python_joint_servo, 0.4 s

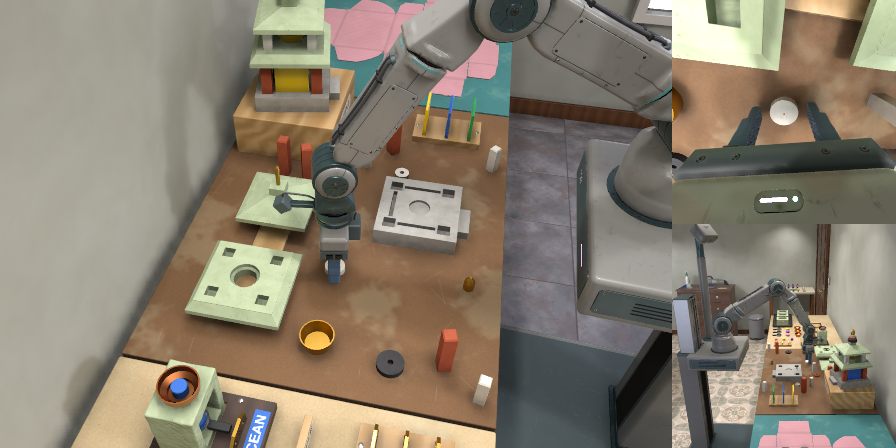R joints -18 54 0 95 -1 31 4, 576 164 23, 0 0 -100, 26 -97 0, 59. Torso joints 585. Base. Camera 383 860 873, 18 -67 -72, -96 -26 0
arm.servo_j([-0.306, 0.942, 0.005, 1.663, -0.016, 0.535, 0.061])
arm.gripper.move(0.059)
torso.move(0.585)
base.move(0.000, 0.000, 0.000)

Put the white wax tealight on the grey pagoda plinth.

arm.servo_j([-0.305, 0.945, 0.005, 1.660, -0.016, 0.533, 0.061])
arm.gripper.move(0.033)
